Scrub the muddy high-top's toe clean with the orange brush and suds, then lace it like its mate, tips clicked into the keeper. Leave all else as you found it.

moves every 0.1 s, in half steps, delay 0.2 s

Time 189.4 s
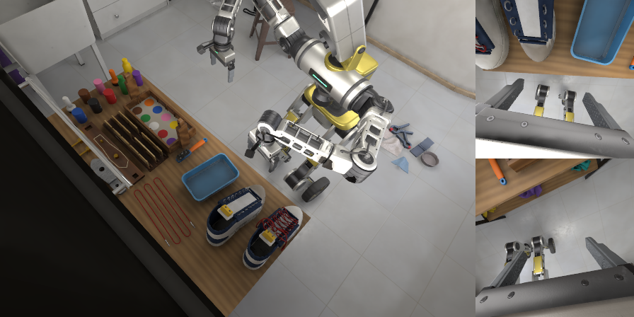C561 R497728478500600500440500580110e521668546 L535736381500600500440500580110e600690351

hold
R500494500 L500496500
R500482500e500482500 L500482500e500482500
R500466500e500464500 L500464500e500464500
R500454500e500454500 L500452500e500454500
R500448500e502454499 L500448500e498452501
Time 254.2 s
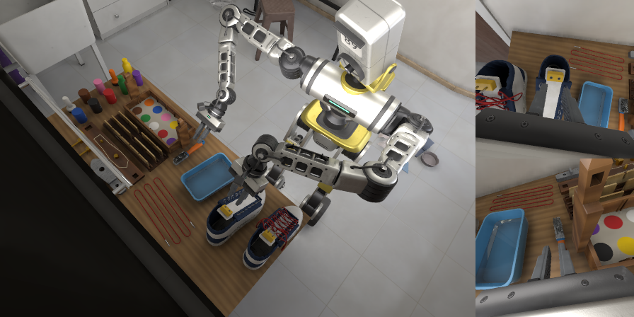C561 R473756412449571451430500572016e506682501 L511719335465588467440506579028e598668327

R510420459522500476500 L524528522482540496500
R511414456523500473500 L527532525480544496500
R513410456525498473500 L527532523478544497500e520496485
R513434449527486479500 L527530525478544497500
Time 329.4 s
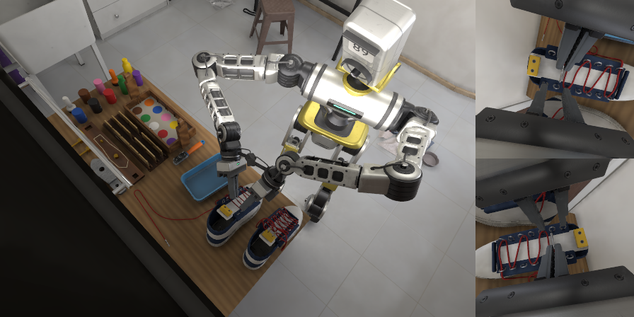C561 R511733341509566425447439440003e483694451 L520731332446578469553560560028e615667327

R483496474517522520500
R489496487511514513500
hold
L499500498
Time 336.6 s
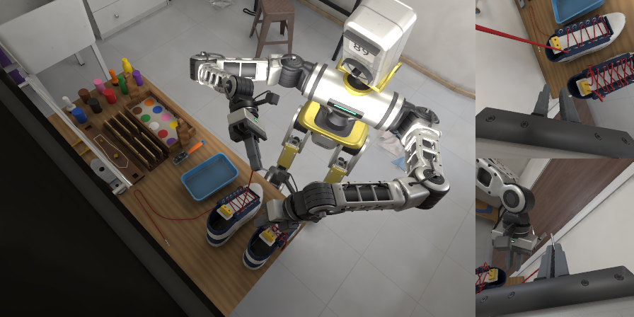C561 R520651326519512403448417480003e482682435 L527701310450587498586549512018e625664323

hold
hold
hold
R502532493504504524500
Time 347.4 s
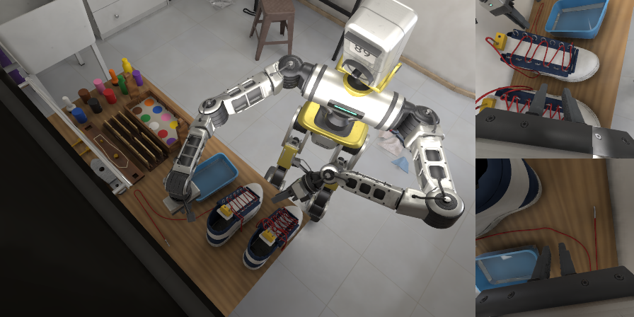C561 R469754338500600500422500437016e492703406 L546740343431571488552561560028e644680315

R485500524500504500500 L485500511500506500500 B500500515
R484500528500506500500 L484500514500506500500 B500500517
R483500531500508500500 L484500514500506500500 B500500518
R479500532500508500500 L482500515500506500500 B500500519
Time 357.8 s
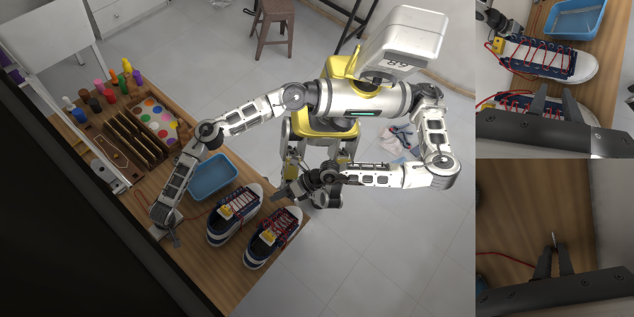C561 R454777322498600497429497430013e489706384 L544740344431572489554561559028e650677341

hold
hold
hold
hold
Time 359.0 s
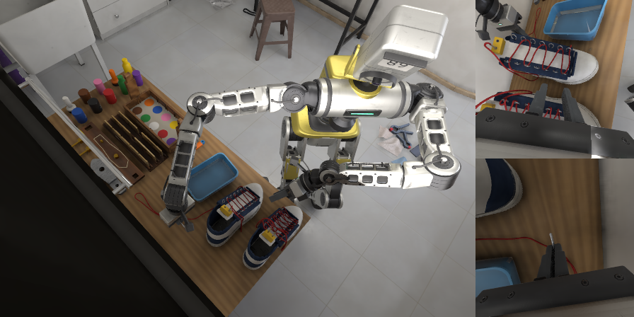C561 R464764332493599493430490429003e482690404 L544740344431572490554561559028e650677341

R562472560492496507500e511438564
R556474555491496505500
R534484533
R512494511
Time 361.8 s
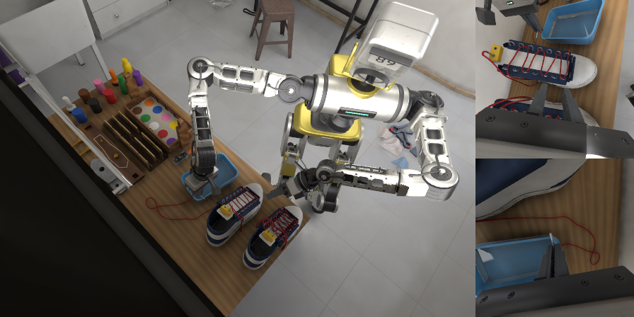C561 R479755353485598485432479430003e481684431 L542740347430571492556561557028e646678333

R522500459500490500500 L524500477500490500500 B500500476
R523500456498492501500 L525500479500490500500 B500500476
R523500456498492501500 L527500479500490500500 B500500475
R523500456500490500500 L526500477500490500500 B500500475
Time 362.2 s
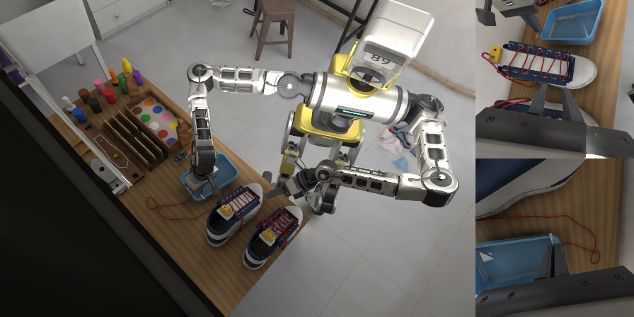C561 R479756354485598485432479430003e480691433 L541740347430571492556561556028e644679329

R523500456500490500500 L526500477500490500500 B500500476
R525500456500490500500 L526500477499490498500 B500500476
R525500456500490500500 L526500477500490500500e525494494 B500500477
R523500456500490500500 L526500477500492500500 B500500477
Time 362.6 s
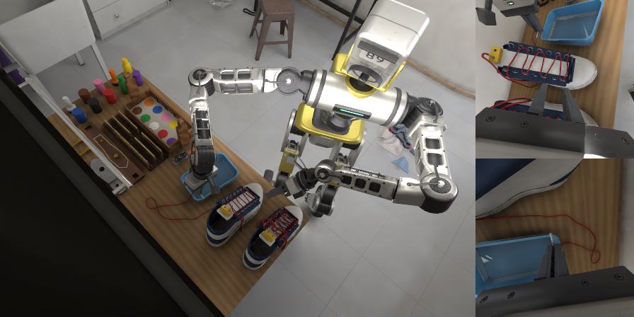C561 R479756354485598485432479430003e481698434 L541740347430571492556561557028e643679325

R523500456500490500500 L526500477500492500500 B500500478
R524500458500492500500 L525502479500492500500 B500500478
R523500461500492500500 L525500479500490500500 B500500479
R521500461500492500500 L523500480500490500500 B500500480
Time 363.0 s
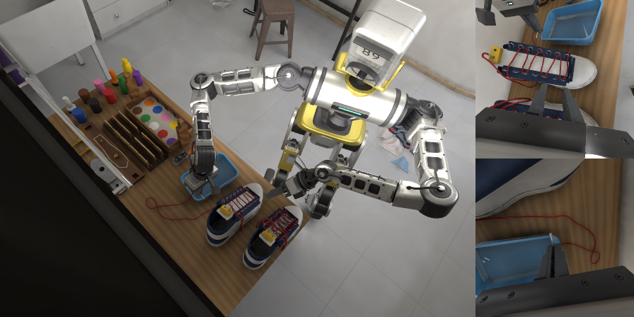C561 R479756354486598485432479430003e483703434 L541740347430571492556561556028e641679321

R521500461500492500500 L523500480500492500500 B500500481
R520500464500492500500 L521500480500492500500 B500500483
R520500466500492500500 L522500482500492500500 B500500484
R518500467498492501500 L520500483499494498500 B500500485
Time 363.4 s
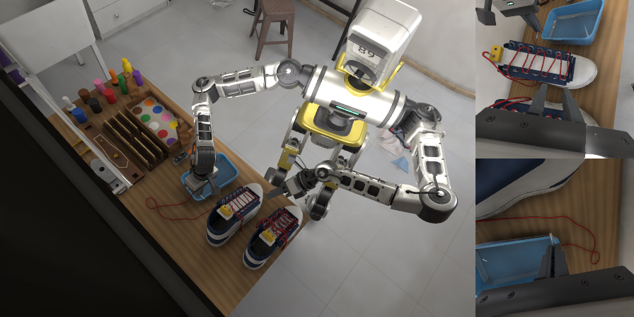C561 R479756353486598485432479430003e484707433 L542740347430571492555561557028e640679318

R518500471498494501500 L518502484499494498500 B500500486
R515500474500494500500 L516500486500494500500 B500500488
R513500475500494500500 L515500489500494500500 B500500490
R513500477500494500500 L513500487500494500500 B500500491
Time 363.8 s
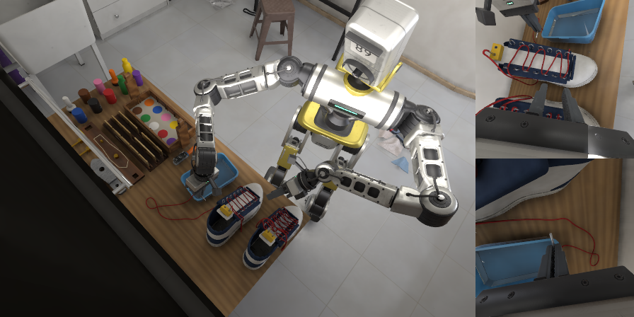C561 R480756352485598485432479429003e486709433 L542740346431572491555561557028e640680316

R511500482 L511500490 B500500492
R510500484500498500500 L510500492500498500500 B500500494
R508500487500496500500 L508500493500496500500 B500500496
R506500487 L506500494
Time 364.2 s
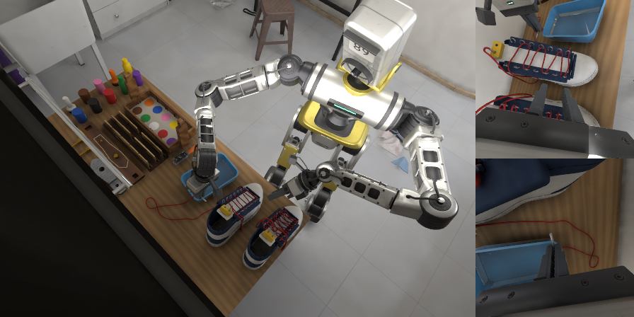C561 R480756351486598485433479429003e487710431 L543740346431571490555561558028e640680314

R505500490500498500500 L505500496
R504500492 L505500496
R503500495 L503500497500498500500
hold
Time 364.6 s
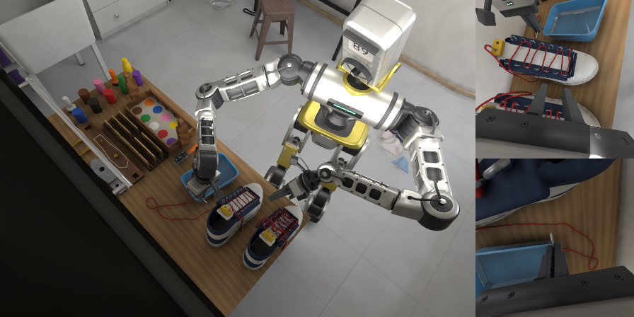C561 R481756350486598485434479428003e488711430 L544740345431571490554561558028e641680314

hold
L500500500
R505498503499500503500 L498500501500500500487
R527492523489500510500 L494502506503498497500
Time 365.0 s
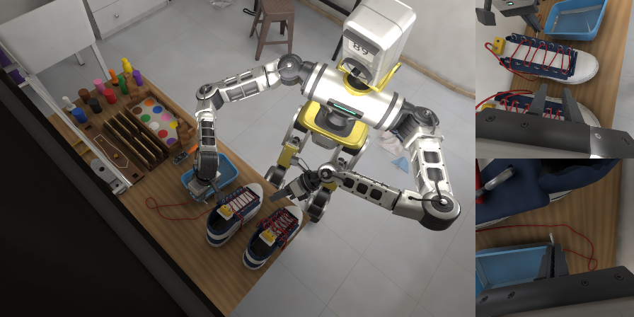C561 R482756349486598485434479428003e488711429 L544740345431571489554561559028e641680314

R552484544479500520500 L486504515506496494500
R564478555474500523500 L483502518506494494500
R566478552473498521500 L483502518506494494500
R561486545473496515500 L482504516508496491500
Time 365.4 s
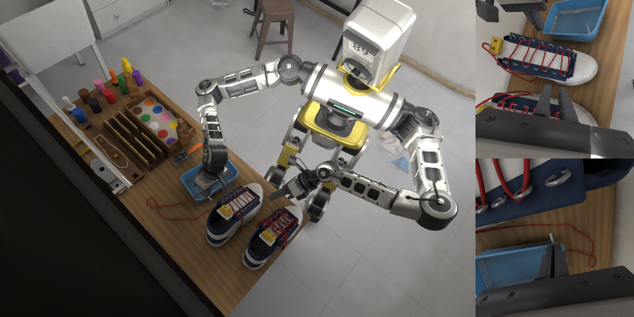C561 R487754354478595477436468430003e487711437 L543741346433573490554558561015e638680314

R554494535473492507500 L483504518508496491500
R545504523473486496500 L483504518506494494500
R540512512475482487500 L483504518506494494500
R538514506473480484500 L483504518506496494500
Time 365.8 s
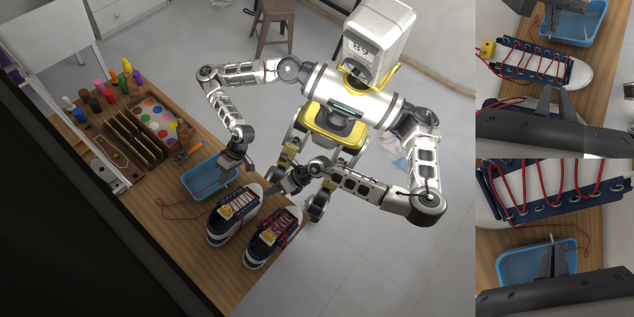C561 R500751363468585457443447437003e486708452 L539741350438578491555552566015e631679316

R538512506478480484500 L483502518506496494500
R542500501492482482500 L483502518508494491500
R547490491508484480500 L482504516508494491500
R553480480523486480500 L482504516506496494500
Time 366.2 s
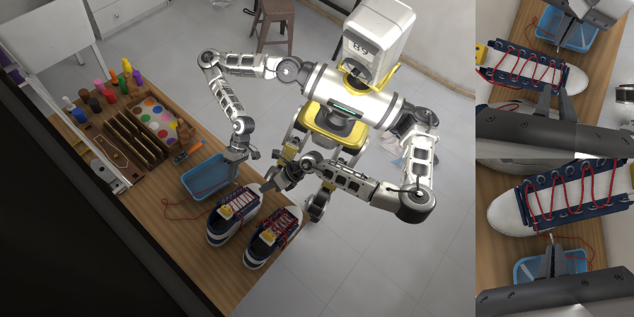C561 R509753366484577439446441440003e488701464 L535742354442581493555546570015e625680318

R554474478532488481500 L484504516506496494500
R535482486523492488500 L484512509
R513494496509496495500 L484520503e485508507
R500500500 L485524501e487510506
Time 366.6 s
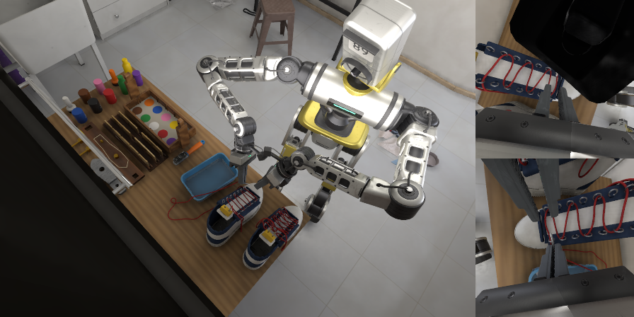C561 R520749363502586449445459427003e486706455 L532743357447584495554539575015e619680321

L487520500500500500485e489510506
L493514498e493506504
Re498496501
hold
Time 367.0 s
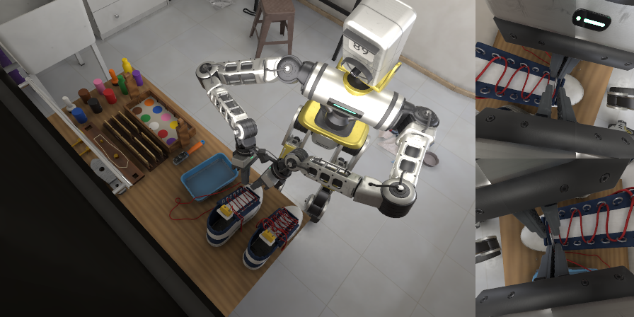C561 R521749362505588453446463425003e486707452 L528747358447585495554538575003e616682323

hold
hold
hold
hold
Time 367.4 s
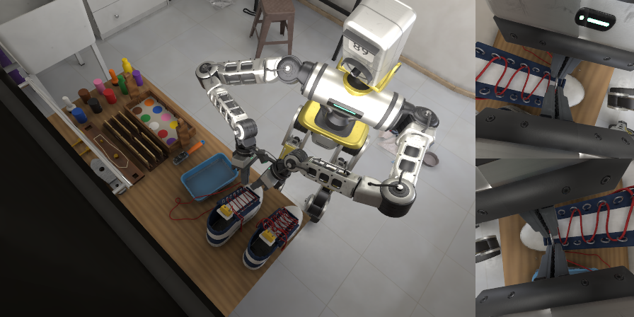C561 R521749362504588453446463425003e486707452 L528747358447585495554538575003e616682323

R502496499497500499510
hold
R499500503500500500500
hold
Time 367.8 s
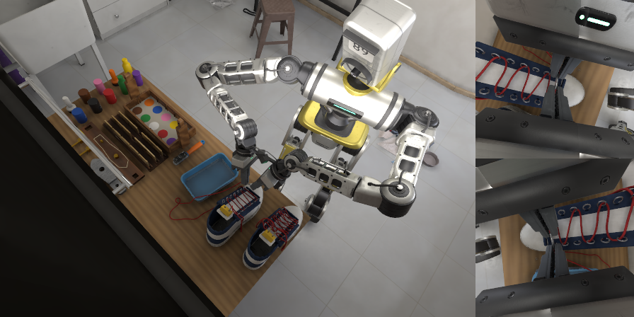C561 R521749362505588452446462425014e486707452 L528748358447585495554538575003e616682323

R500502500499500498500
R502506499491496484500 L497502499506506506500
R500508500479490469500 L497504497513514515500
R499508498475488462500 L498506494515518518500
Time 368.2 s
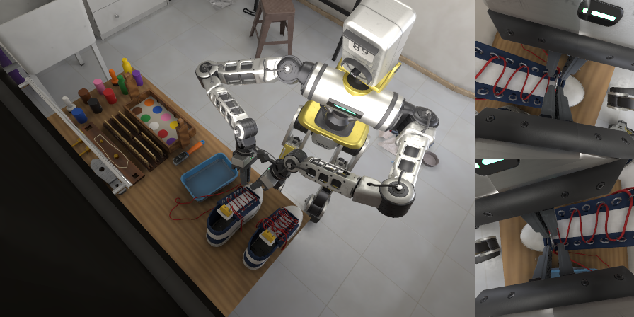C561 R522749362505588452446462425013e486706452 L528748358447585495554538575003e616682323

R497504499475490462500 L499504496514516516500
R496502499482496477500 L499504496509510510500
hold
hold
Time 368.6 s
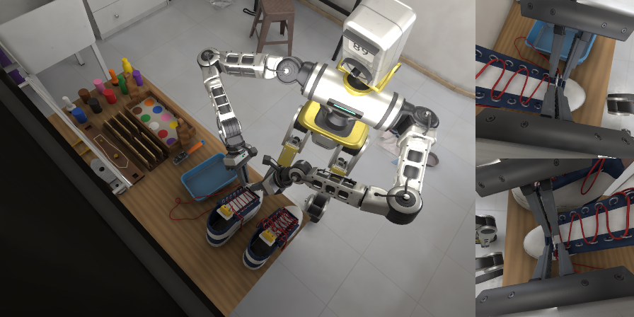C561 R522750362530574440442465427013e487700464 L528749357438578510558537572003e623687319

L500500500
hold
R502500499500500500487
hold
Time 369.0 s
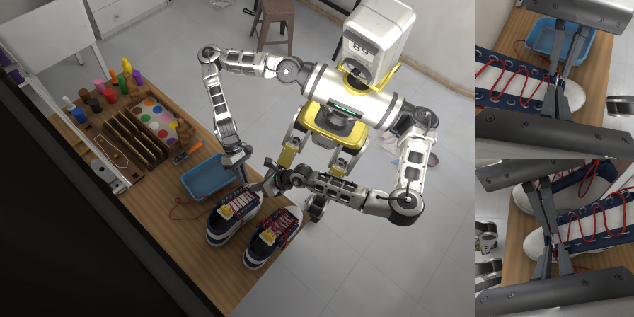C561 R521750362532571438441464428013e488699466 L527749357437577512559537572003e624688319

hold
R500500500
L500500500501500502525
hold
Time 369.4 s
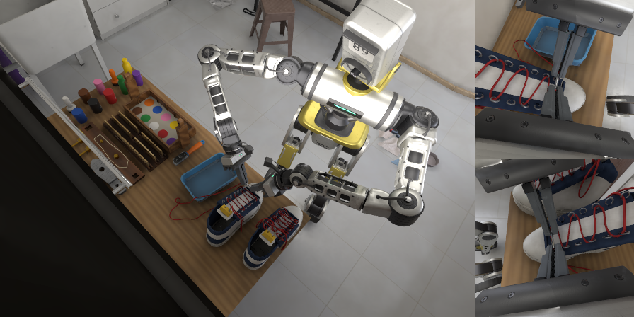C561 R521750362532571438441464428003e488699465 L527749357437577512559537572003e624688319

L500500500500500500500
hold
L501500497
L522496476491500503500
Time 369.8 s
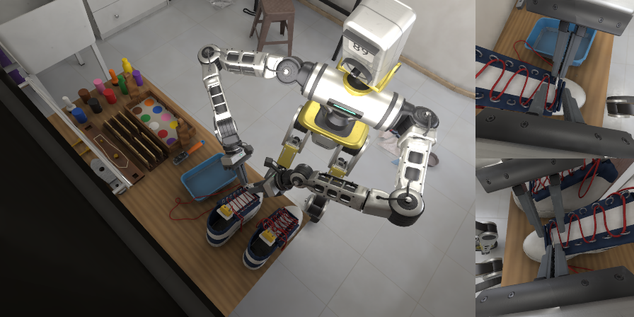C561 R521750362532571438441464428003e488699465 L527749357437577512559537572028e624688319

L543492452478500505500
R504502492501506510500 L546498436465498509500
R505504484504512524500 L534506436458496512500
R506502479502516531500 L518506458470498510500
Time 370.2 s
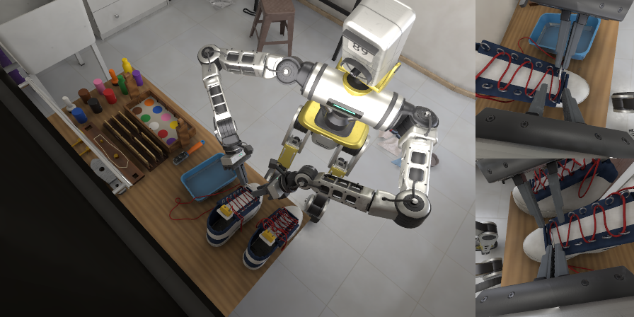C561 R521750362531572438441464428003e487700465 L533748350435576503557546568028e632687316

R504500480502516531500
R502500480502518531500 L499500498
R501498478502518531500
R504498480502518531500
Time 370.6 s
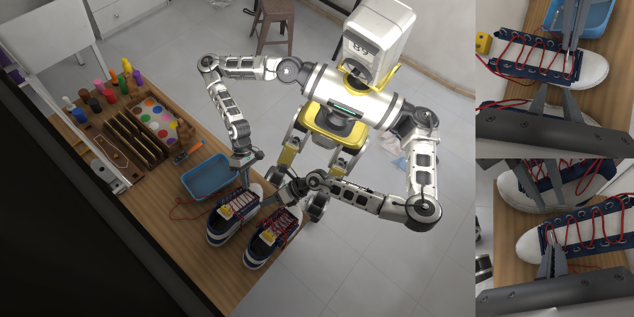C561 R523751358511577437442454433003e487706459 L537749343431571490554561559028e635689315

R504498482501516529500
R502498487501510521500
R501498496501504508500
hold
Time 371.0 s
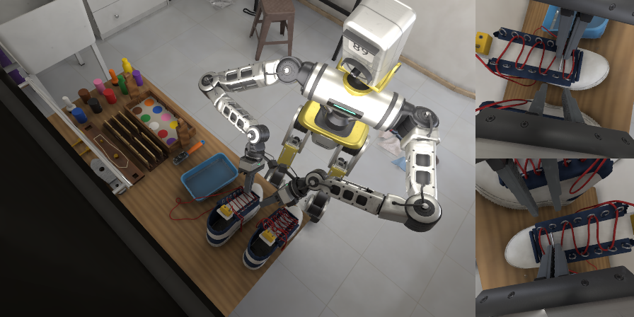C561 R523750354486577438445442440003e489717446 L537749343431571490554560559028e635689315

hold
hold
R499502498 L491508499500498500487
R501504496500498500500 L482514497
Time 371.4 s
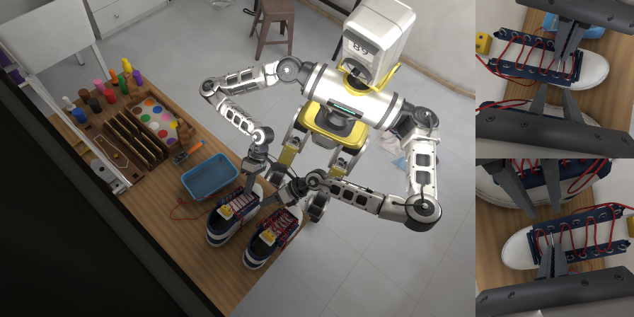C561 R523750353482577438446440441003e490718443 L537749343431571490554560559028e635689315

R507506489 L482516497500498500500
R513506481 L486514496
R516506478 L489512497
R515506480 L491510497
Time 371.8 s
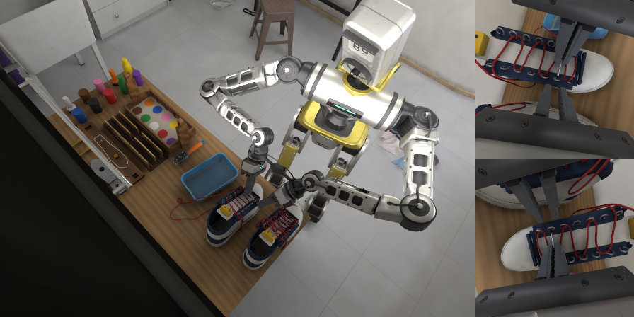C561 R524751352482577438447440440003e490719443 L534751342431572489553560560015e632691316

R509504489 L496506499
L498502501
hold
L498502501500500500485
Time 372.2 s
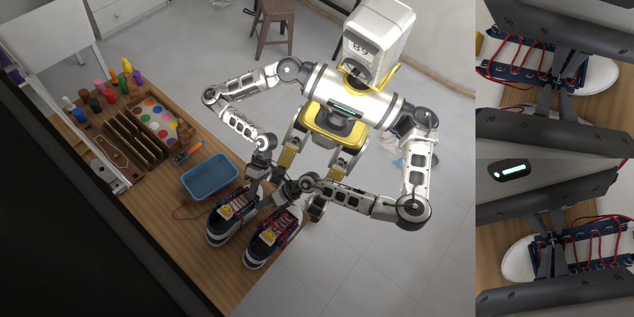C561 R527752348482577438447440440003e492722437 L532753342431571489553561560015e631692316

hold
hold
hold
hold
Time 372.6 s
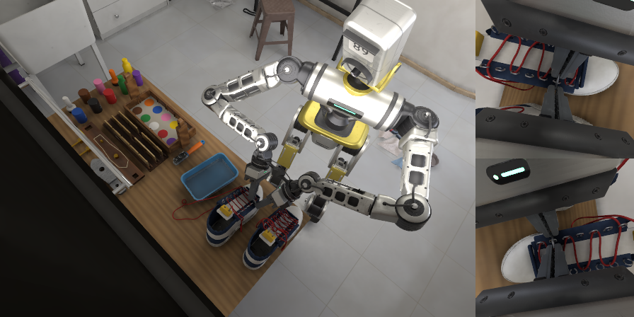C561 R527752348482576438447439441003e492722437 L532753342431571489553561560003e631692316

hold
hold
hold
hold
